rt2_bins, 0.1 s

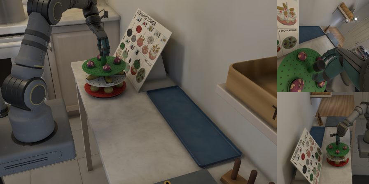R 369 266 188, 0 0 -100, 16 -99 0, 55, tips 12 5 104, 18 73 105, 3 73 105. Base. Camera 145 -779 639, 29 80 -53, 94 -34 1

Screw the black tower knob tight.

0 128 128 134 128 128 128 80 128 128 128 128 128 128 128 128 128 128 128 128
